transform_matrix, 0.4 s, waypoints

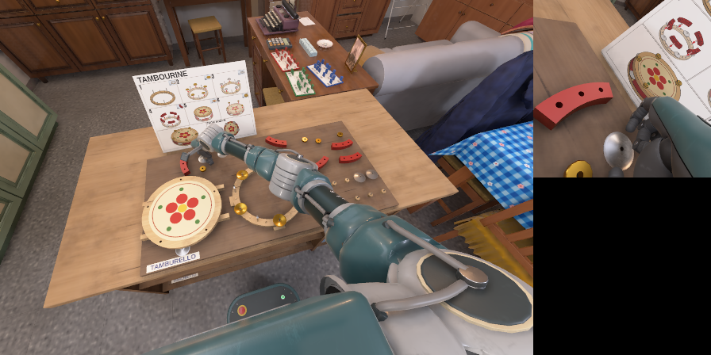R 691 96 12, 2 1 -100, 87 50 2, 30, tips 16 16 107, 16 78 107, 7 44 74, -10 41 66, -21 39 59. Base. Camera 122 -20 679, 52 -14 -84, -27 -96 0
matrix: -0.500 0.866 0.019 0.691 0.866 0.500 0.009 0.096 -0.001 0.021 -1.000 0.012; gripper: 0.030; thumb: 0.016 0.016 0.107; index: 0.016 0.078 0.107; middle: 0.007 0.044 0.074; ring: -0.010 0.041 0.066; little: -0.021 0.039 0.059
base: 0.000 0.000 0.000

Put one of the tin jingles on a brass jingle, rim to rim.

matrix: -0.500 0.866 0.021 0.692 0.866 0.500 0.010 0.096 -0.002 0.023 -1.000 0.008; gripper: 0.029; thumb: 0.016 0.017 0.107; index: 0.016 0.076 0.107; little: -0.022 0.039 0.059
